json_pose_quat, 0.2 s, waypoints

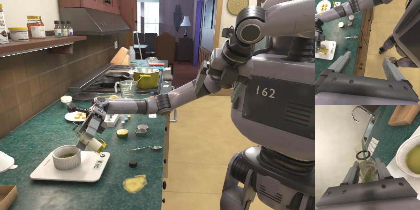R 584 -388 127, 65 74 -17, 34 -49 -80, 48. L 321 -111 295, -24 -48 -84, -68 70 -21, 94. Camera 858 239 468, -64 -70 -33, -74 67 2
{"right": {"position": [0.584, -0.388, 0.127], "rotation": [0.504, -0.765, 0.040, -0.399], "gripper": 0.048}, "left": {"position": [0.321, -0.111, 0.295], "rotation": [0.204, 0.332, -0.900, 0.194], "gripper": 0.094}}

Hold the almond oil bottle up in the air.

{"right": {"position": [0.567, -0.370, 0.139], "rotation": [0.440, -0.779, -0.051, -0.445], "gripper": 0.039}, "left": {"position": [0.334, -0.127, 0.258], "rotation": [0.253, 0.411, -0.841, 0.243]}}
